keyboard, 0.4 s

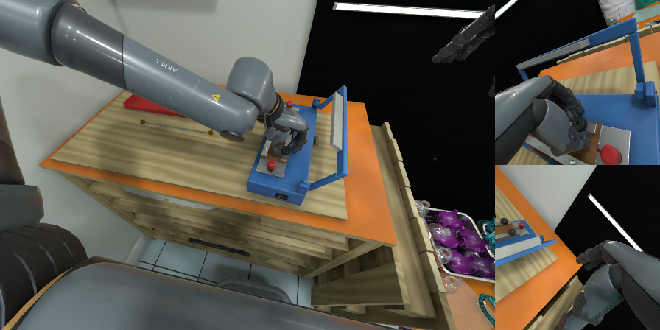R 389 161 330, 0 100 0, -6 0 100, 96, tips 17 -13 122, 29 106 123, 6 107 125, -18 107 121. L 103 371 333, -1 100 0, -91 -1 -41, 27, tips 17 -25 123, 25 -69 125, 6 -68 125, -13 -40 65. Base. Camera 481, 0 80 60, 100 0 0

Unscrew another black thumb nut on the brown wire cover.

L> d1 r1 w1 e26
